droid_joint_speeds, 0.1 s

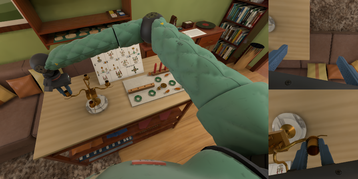R joints 92 -4 -101 94 -88 80 -97, 585 278 213, -1 0 -100, -25 97 0, 24. L joints 20 110 -8 110 114 -95 16, 539 598 556, 0 0 -100, 0 100 0, 110. Torso joints 748. Base. Head -9 50. Camera 137 -61 706, 63 -8 -78, -16 -99 -3

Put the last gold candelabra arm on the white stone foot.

[-0.05, 0.00, -0.05, -0.02, -0.05, -0.04, 0.00, 1.00, 0.00, 0.00, 0.00, 0.00, 0.00, 0.00, 0.00, 0.00, 0.000, 0.000, 0.000, 0.00, 0.00, 0.00]
